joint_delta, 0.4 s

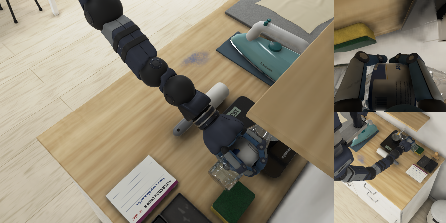R joints 5 27 56 -8 -14 -29, 678 -8 1019, 93 7 -36, 28 50 82, 15, tips 0 -20 142, 11 -3 137, -2 11 138, -9 1 138. Torso joints 531. Base. Camera 664 -341 1597, -34 44 -83, 73 68 5

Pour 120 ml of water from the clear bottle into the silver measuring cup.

R541472563408502681485t500515493i487503494m502483491r518499490
